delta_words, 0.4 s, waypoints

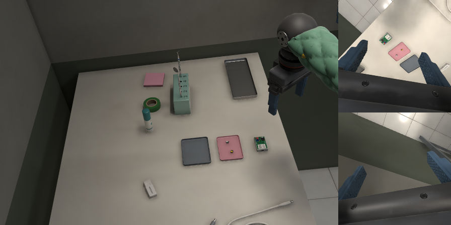R 560 814 1285, 0 100 0, -80 0 -60, 110. L 223 734 776, -3 100 2, -79 -1 -61, 92. Camera 1007, -8 69 72, 99 11 0

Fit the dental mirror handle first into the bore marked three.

R left 1 down 1 tipaway 0 L left 71 down 46 away 78 tipaway 11 ccw 5 tipleft 12 close 27
